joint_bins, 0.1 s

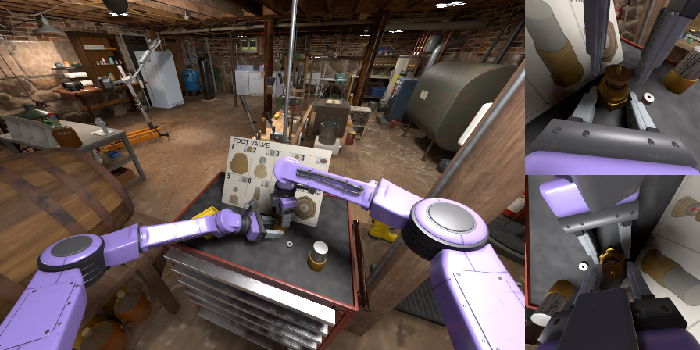R joints 104 16 75 71 -43 -101 -22, 575 -48 72, 0 0 -100, 96 28 0, 50. L joints 82 38 78 93 140 20 -74, 569 -30 20, 27 -87 -41, -96 -29 0, 51. Torso joints 793. Base. Camera 138 4 566, 82 4 -58, 5 -100 0

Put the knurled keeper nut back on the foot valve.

133 130 127 132 133 126 136 136 128 128 128 128 128 128 128 112 128 128 128 128
